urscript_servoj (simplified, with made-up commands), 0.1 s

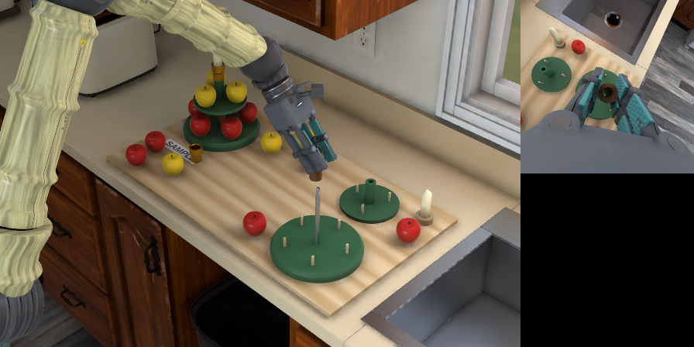R joints 153 3 -7 105 -44 -52 111, 716 -440 1151, 1 -57 -82, -100 -1 0, 24. Torso joints 637. Camera -479 -1105 2112, 67 45 -59, 55 -84 -2
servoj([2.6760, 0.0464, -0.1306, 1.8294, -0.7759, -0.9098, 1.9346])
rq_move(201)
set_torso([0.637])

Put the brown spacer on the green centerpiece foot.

servoj([2.6909, 0.0505, -0.1483, 1.8499, -0.7821, -0.9015, 1.9273])
rq_move(255)
